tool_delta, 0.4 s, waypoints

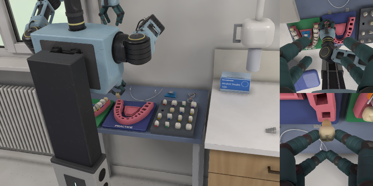R -183 813 1440, 13 90 42, -96 1 26, 18, tips 19 -16 130, 19 18 131, -19 6 128, -19 -6 127. L -171 433 1472, 0 100 0, 92 0 -40, 50, tips 19 33 131, 19 -33 131, -19 -33 131, -19 33 131. Base. Camera 913, -4 50 86, 100 8 0

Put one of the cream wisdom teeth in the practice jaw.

R502503506497500494485t500514494i500478491m500489494r500511494 L500500500500500500501t500500500i500499500m500499500r500500500 B500500500
